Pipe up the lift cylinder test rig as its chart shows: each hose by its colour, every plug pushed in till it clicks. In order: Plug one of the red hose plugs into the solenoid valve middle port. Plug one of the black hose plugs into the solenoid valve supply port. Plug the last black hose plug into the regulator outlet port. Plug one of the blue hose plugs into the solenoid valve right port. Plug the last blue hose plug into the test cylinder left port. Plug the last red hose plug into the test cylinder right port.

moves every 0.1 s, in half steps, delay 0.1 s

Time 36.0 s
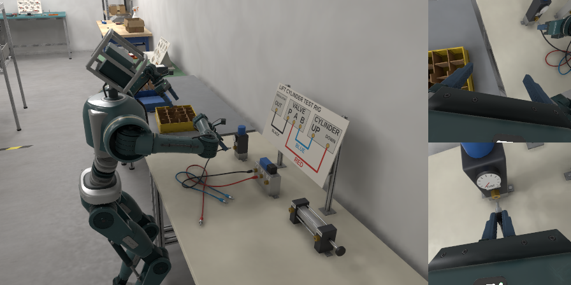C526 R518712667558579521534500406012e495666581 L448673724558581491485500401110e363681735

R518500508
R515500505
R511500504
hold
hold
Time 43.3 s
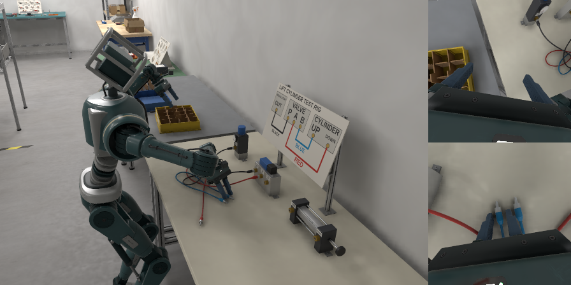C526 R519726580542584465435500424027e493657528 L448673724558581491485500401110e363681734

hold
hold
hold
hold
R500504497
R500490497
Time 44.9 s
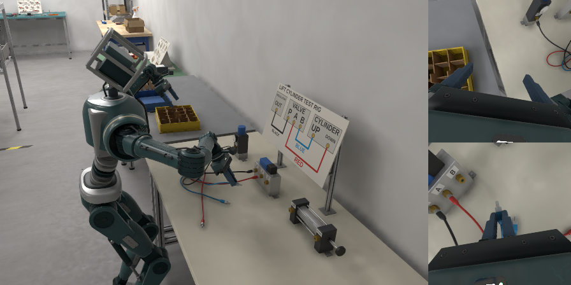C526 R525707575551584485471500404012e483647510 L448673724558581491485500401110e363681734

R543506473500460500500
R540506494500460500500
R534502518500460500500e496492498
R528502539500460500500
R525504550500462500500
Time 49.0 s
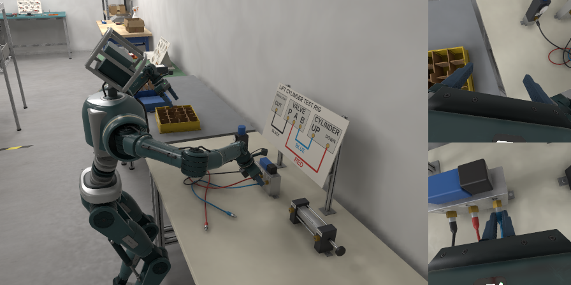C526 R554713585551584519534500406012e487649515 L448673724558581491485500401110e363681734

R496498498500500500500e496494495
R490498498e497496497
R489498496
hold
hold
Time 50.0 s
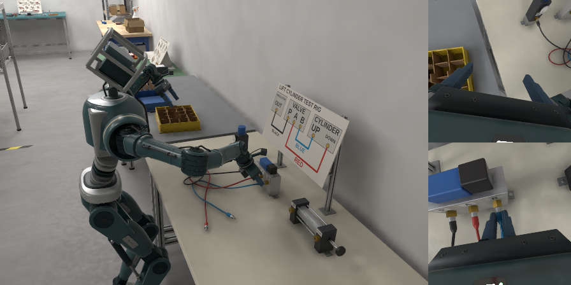C526 R554713585551584518534500406017e486648515 L448673724558581491485500401110e363681734

hold
R497498500
R493490498
R488478495
R480464489500506500500
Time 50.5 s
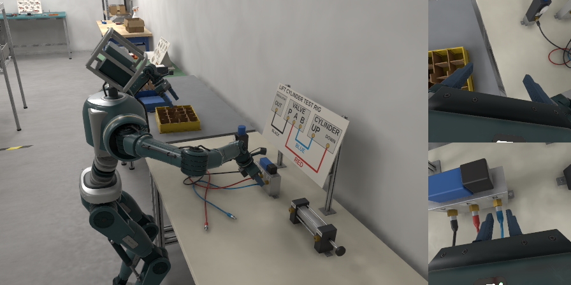C526 R553711585551584518534500406028e486648514 L448673724558581491485500401110e363681734

R470454484500512500500
R462458474500522500500
R458472470500532500500
R456488464499538498500
R456498461499538498500
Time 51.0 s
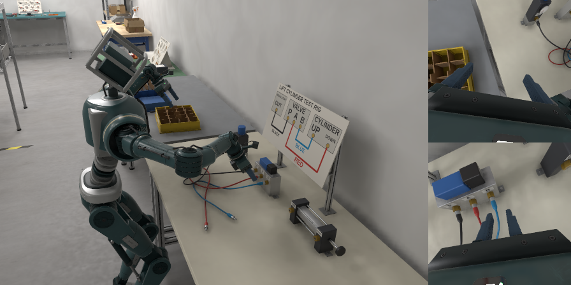C526 R544702579554584509516500401028e482645509 L448673724558581491485500401110e363681734

R455506460500538500500e487500485
R455510460500540500500e490496488
R455512460499540498500
R455512460499540498500
R453512458499540498500
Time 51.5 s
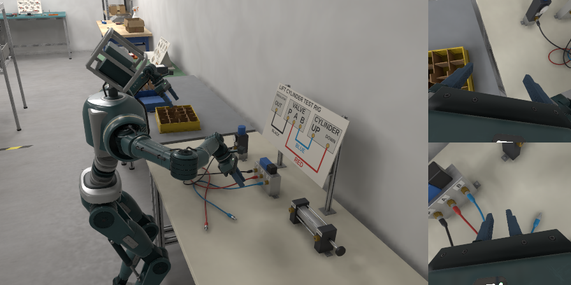C526 R531704568555583489480500402028e478645505 L448673724558581491485500401110e363681734

R453510458499538498500
R453510458499538498500
R452510460500540500500
R453512461500538500500
R456510464499536498500
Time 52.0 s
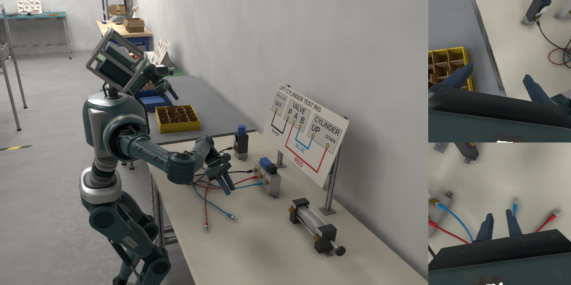C526 R519707558548582470446500416028e476648503 L448673724558581491485500401110e363681734

R465508472497528500500
R477504480498518501500
R489502491500510500500
hold
hold
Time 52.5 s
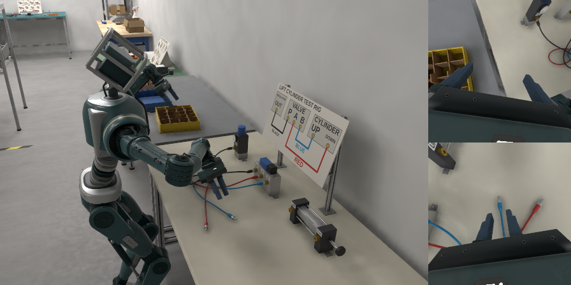C526 R512708552542582461431500427028e475649502 L448673724558581491485500401110e363681734

R500500500
R500502497
R505512493500502500500
R512524490500504500500
R523540480500506500500e503502500
R529552475500508500500
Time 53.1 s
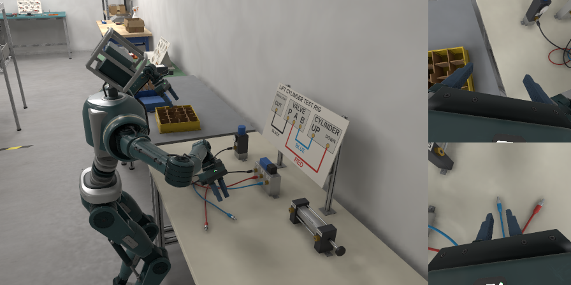C526 R513711551541582460430500428028e475650501 L448673724558581491485500401110e363681734

R529554475500508500500
R521552482500506500500
R512544490
R506534495
R503522497
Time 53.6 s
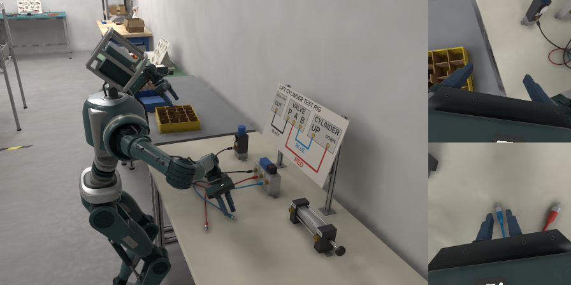C526 R519724545539582458426500432028e476652503 L448673724558581491485500401110e363681734

R502512499
hold
R499506498501500502500
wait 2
R500506500501500502472
hold
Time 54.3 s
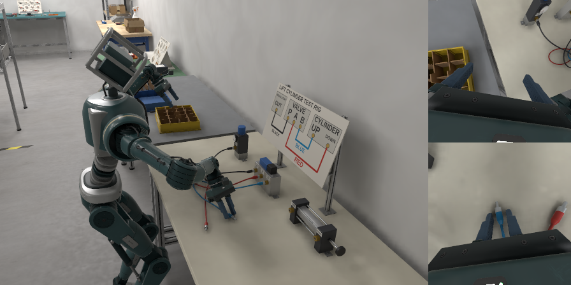C526 R520726545539582458427500432028e476653503 L448673724558581491485500401110e363681734

hold
hold
hold
hold
R502498499
R502486499500498500500
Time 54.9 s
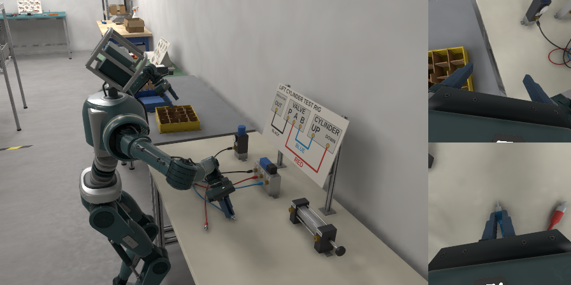C526 R520726545539582458427500432012e476653503 L448673724558581491485500401110e363681734

R502464499500492500500
R503446500500484500500
R507440499500474500500
R510444497500466500500
R516450491500462500500
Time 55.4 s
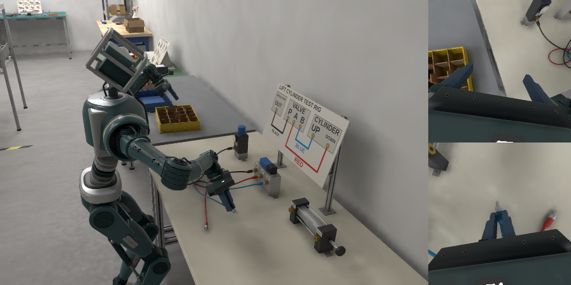C526 R520717545543582463435500424012e471651498 L448673724558581491485500401110e363681734

R524458485500462500500
R533468480500460500500
R536480474499460498500
R539488472499460498500
R540496470500462500500
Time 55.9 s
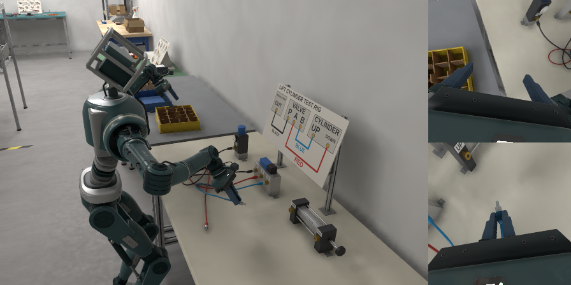C526 R527707541554582480466500406012e458650490 L448673724558581491485500401110e363681734

R542500469500462500500
R539502469500460500500
R539504469500460500500
R540506470500460500500
R543508476500460500500
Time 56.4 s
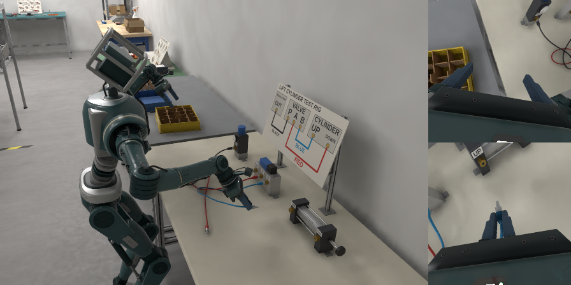C526 R538707533557582500500500400012e449650486 L448673724558581491485500401110e363681734

R544512483500460500500
R547516491500466500500
R551520498500476500500
R546522505500486500500
R533518508
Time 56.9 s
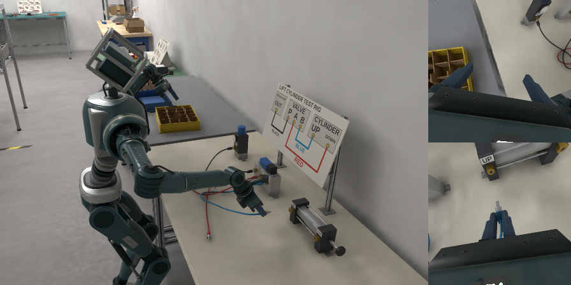C526 R550710529554582518531501405012e454650488 L448673724558581491485500401110e363681734

R518512506499498498500
R507504502
hold
hold
R508500503
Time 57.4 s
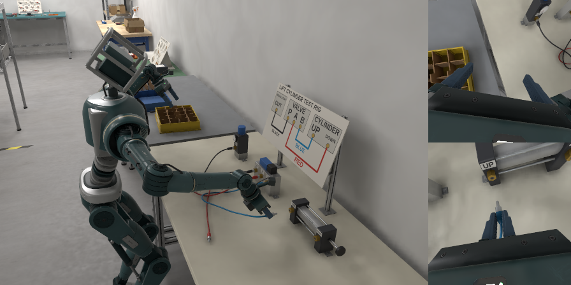C526 R555713530554582519534500406012e459650490 L448673724558581491485500401110e363681734

R519500507
R535500513e534492521 Le500500500
R543500516
R539496514
R525500510
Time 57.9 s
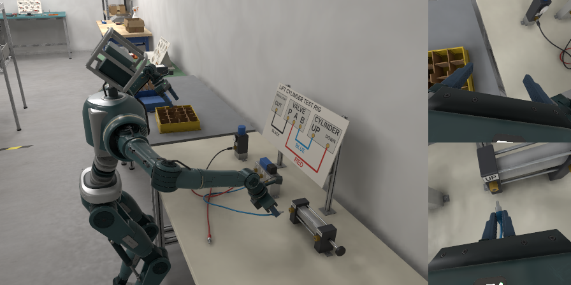C526 R562713532554582520534500406012e465649494 L448673724558581491485500401110e363681734

R512500505
hold
hold
R506500500
R511500504
R517500507
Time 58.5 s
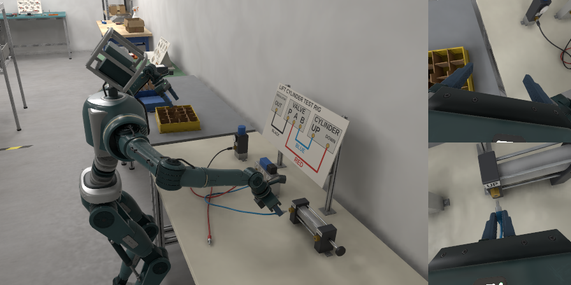C526 R565713533554582519534500406012e469649496 L448673724558581491485500401110e363681734

R517500507
R515500505
R511500504
hold
hold
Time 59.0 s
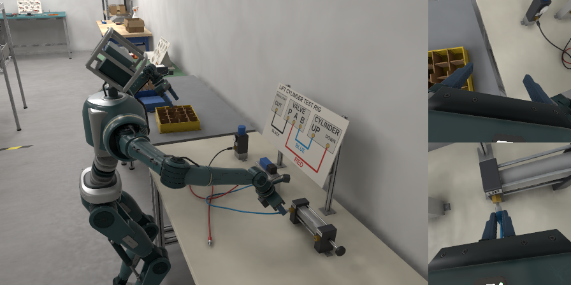C526 R569713535554582519534500406012e472649499 L448673724558581491485500401110e363681734

hold
hold
hold
R510498502
R517496507
R520494511502498496500
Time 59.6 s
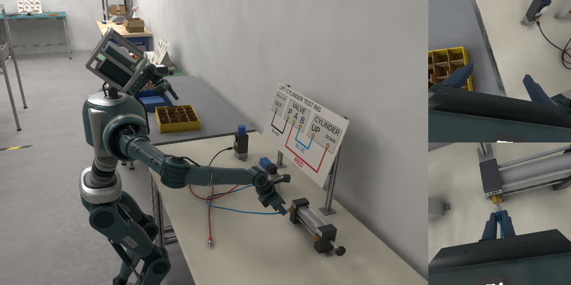C526 R569713535554582519534500406012e472649499 L448673724558581491485500401110e363681734

R523492514502498493500
R526490518503498492500
R528488521505498490500
R524488519
R520488517
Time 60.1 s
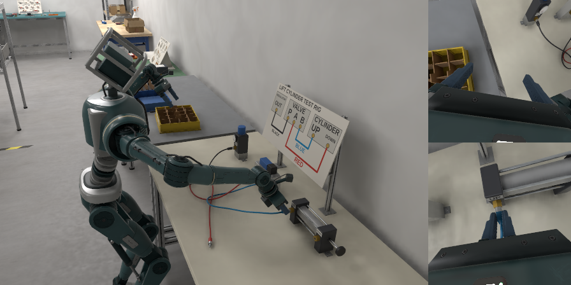C526 R572713536554582519534500406012e474649501 L448673724558581491485500401110e363681734

R513492510502500496500
R504496502500500497500
R497498500500500497500
R492498497502500499500
hold
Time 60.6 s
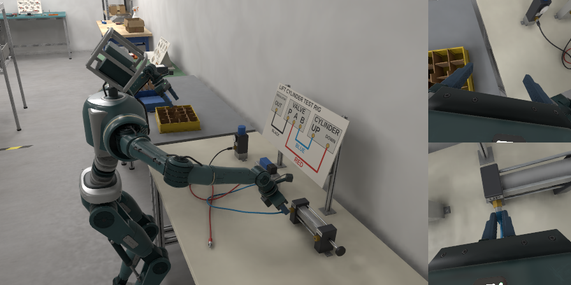C526 R572713536554582519534499406012e474649500 L448673724558581492485500401110e363681734

R492498499
hold
hold
R496498498
R499498498500500503515
hold
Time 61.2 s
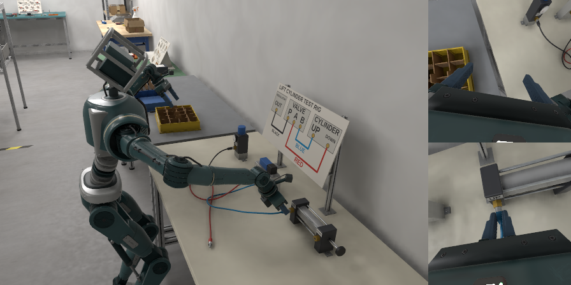C526 R572713536555581520534500406012e473649500 L448673724558581491485500401110e363681734

R499500498
hold
R498500501
R493490498
R488476495
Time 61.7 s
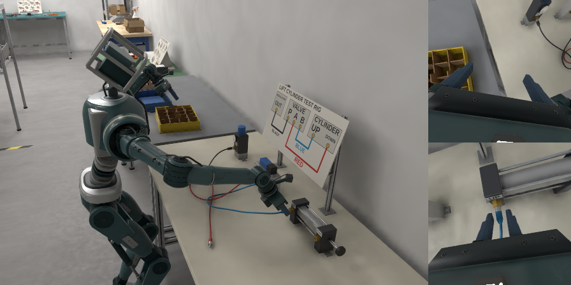C526 R571712536554582519534500406027e474649500 L448673724558581491485500401110e363681734

R477462491499504498500
R468452491499512498500
R460456490500524500500
R457466493500532500500
R452480494500538500500
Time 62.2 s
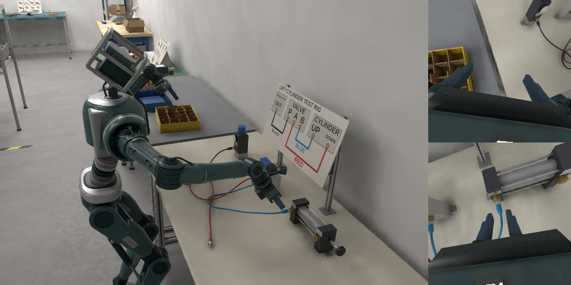C526 R564703534556582514525500403027e467648495 L448673724558581491485500401110e363681734

R448490495500540500500
R446496499500540500500
R445500500500540500500
R445502500501538502500
R445502500501538502500
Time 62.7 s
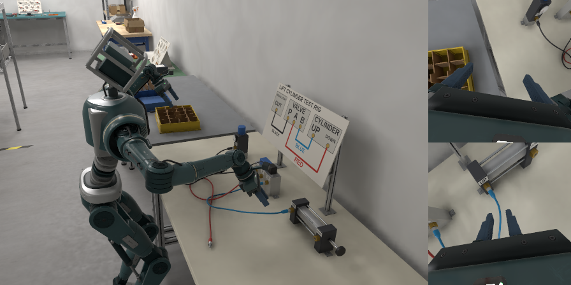C526 R550700533557582494490500401027e460648491 L448673724558581491485500401110e363681734

R443502499498540501500
R442502500498540501500
R443502501501540502500
R443504501501540502500
R440502501500540500500
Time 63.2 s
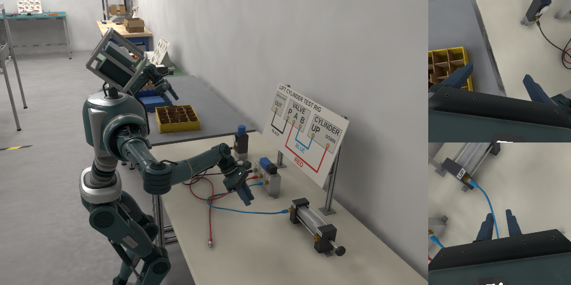C526 R535701533551582475455500410027e459649490 L448673724558581491485500401110e363681734

R440502501500538500500
R442502503500538500500
R442502503500540503500e516490510 Le500498500
R440502501500540503500
R440502501500540500500
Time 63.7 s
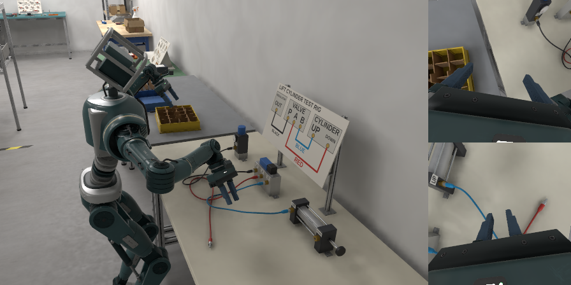C526 R521701534541582460429500429027e462648492 L448673724558581491485500401110e363681734

R439504503500540500500
R440502504500540500500
R440502504501538502500
R439502503501538502500
R439500503500540500500
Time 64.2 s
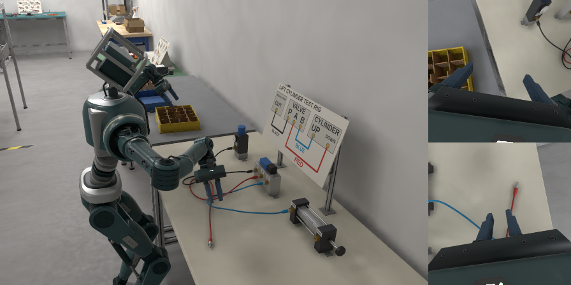C526 R503702534522583448407500462027e465648494 L448673724558581491485500401110e363681734

R444500503498538501500
R457502502498528501500
R470502502500520500500e503492503
R486500502
R496500501
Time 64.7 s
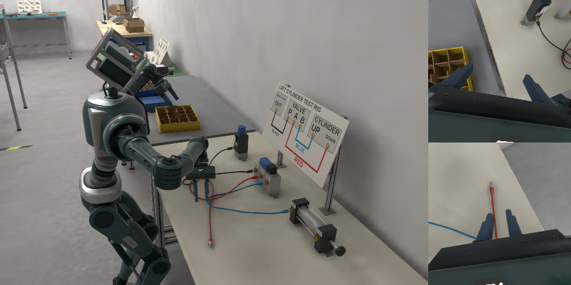C526 R490702535506583444400500490027e467647495 L448673724558581491485500401110e363681734

hold
hold
hold
B500495500
B500488500
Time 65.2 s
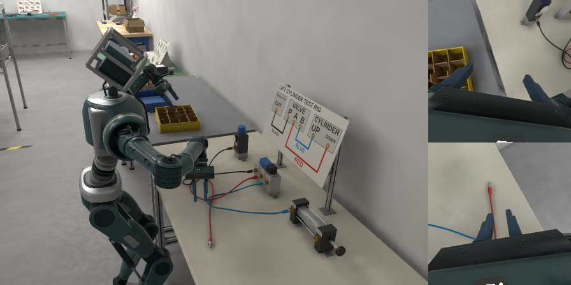C526 R490702535505583444400500491027e467647495 L448673724558581491485500401110e363681734

B500480500
B501474500
B501470500
B501469500
B501470500
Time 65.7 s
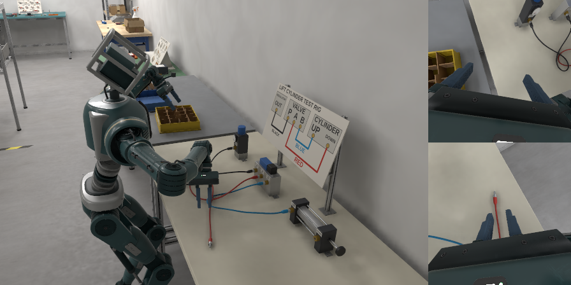C526 R495702524505583444400500491027e471647485 L453673712558581491485500401110e367681724

B501474500
B501481499
B500489499
hold
hold
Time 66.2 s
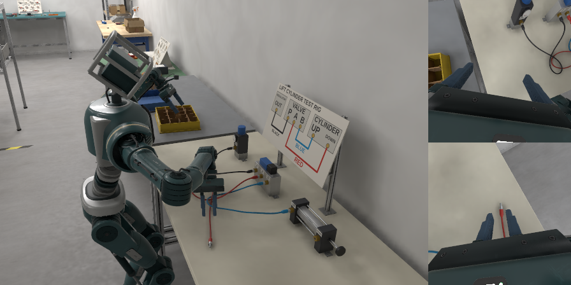C526 R498702514505583444400500492027e475647474 L457673702558581491485500401110e372681713

hold
hold
hold
hold
hold
R500510497500502500500
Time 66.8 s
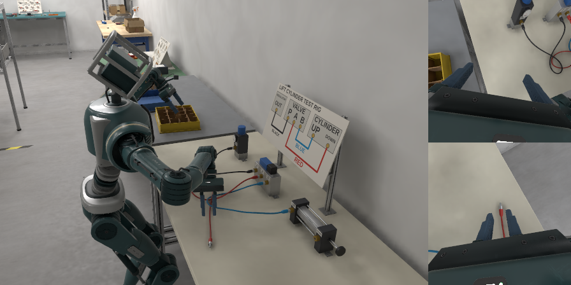C526 R498702514505583444400500492027e475647474 L457673703558581491485500401110e371681713

R502524493
R504542489500504500500
R504556486500508500500
R504564483500508500500
R504564483501506502500
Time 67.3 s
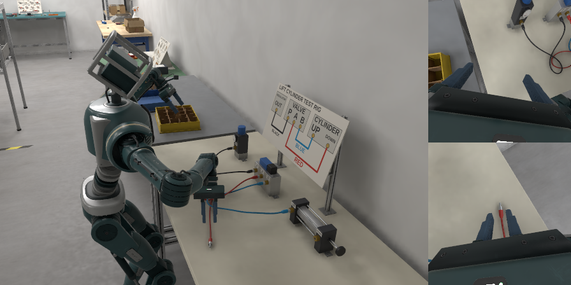C526 R499710512503583444400500495027e475648473 L457673703558581491485500401110e371681713

R502558487501506502500
R502550490
R502540493
R502528496
R499518498
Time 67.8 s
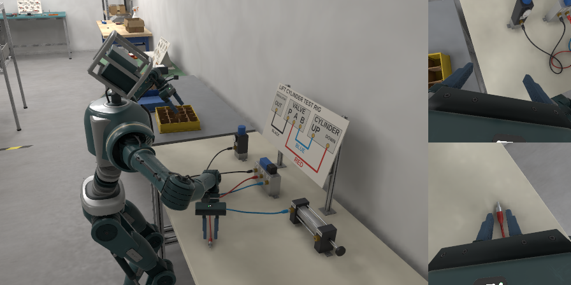C526 R500724509500583444400499499027e476651474 L457673703558581491485500401110e371681713

R500510500
hold
hold
R500506500503500500472
hold
hold
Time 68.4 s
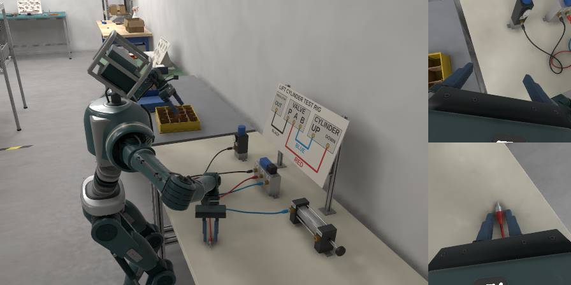C526 R500726508500583444400500500027e476652475 L457673703558581491485500401110e371681713

R499506498500500500500
hold
hold
R499504498
R500490497500498500500
R500474497500496500500
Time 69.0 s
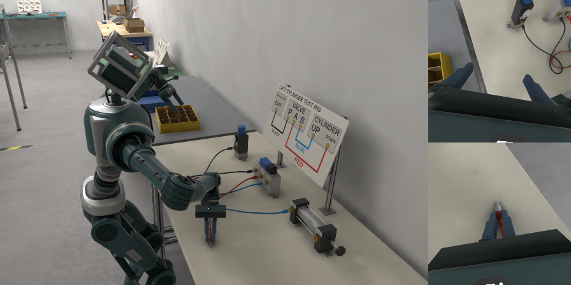C526 R500726508500583444400500500012e476652475 L457673703558581491485500401110e371681713

R503452500500488500500
R507440499500478500500
R519444497500468500500
R532450494500462500500
R539458490498462501500
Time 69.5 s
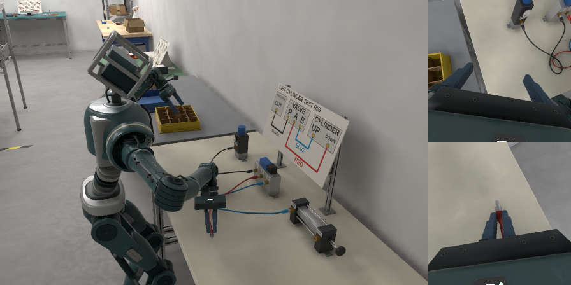C526 R502715508509583445401500484012e471650471 L457673703558581491485500401110e371681713

R544464486497462500500
R544472483499460498500
R540480482500460500500
R540488482500460500500
R544496481500462500500
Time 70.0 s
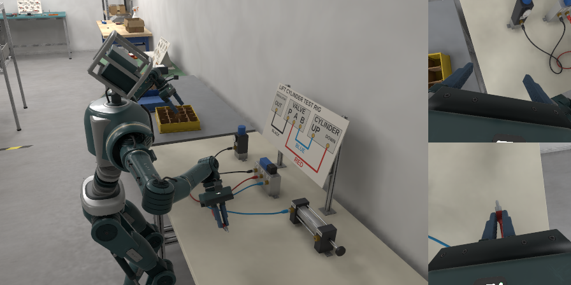C526 R512706504528583451413500450012e462650466 L457673703558581491485500401110e371681713

R548500479500462500500
R551502480500460500500
R550502481500460500500e467510492
R551502483500460500500e469512492
R552502481502460499500
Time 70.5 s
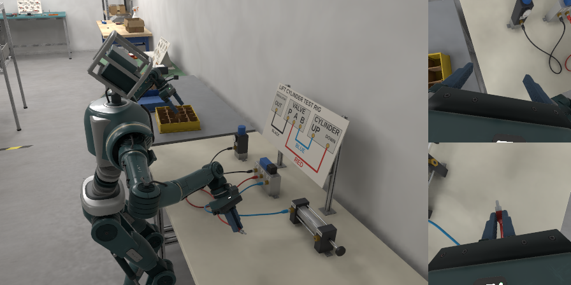C526 R524706499542583463434499425012e453651463 L457673703558581491485500401110e371681713

R552502481502460499500
R551502483500460500500
R549500484500460500500
R549502484500462500500
R548502482500462500500
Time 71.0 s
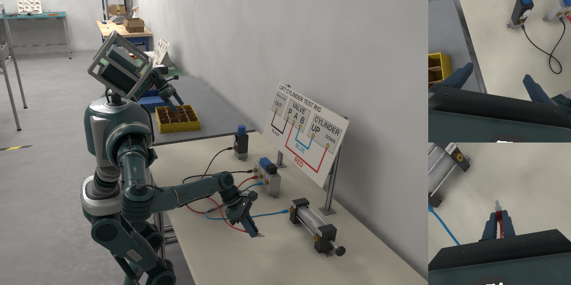C526 R539706494553583482468500405012e449652462 L457673703558581491485500401110e371681713

R549502484500460500500
R549502484500460500500
R549502484500460500500
R549504487500460500500
R550508491500460500500
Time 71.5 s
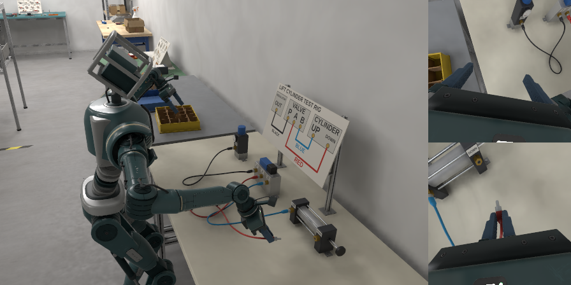C526 R552707490556583502504500400012e452651463 L457673703558581491485500401110e371681713

R550514497500462500500
R551518501499470498500
R551520507499478498500
R543518510
R529516509
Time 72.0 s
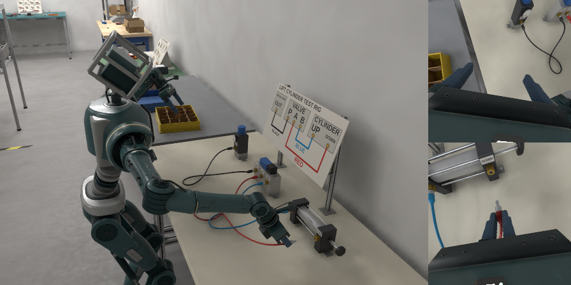C526 R566711489553583518532500405012e464649468 L457673703558581491485500401110e371681713

R512508505
hold
R500500500
hold
hold
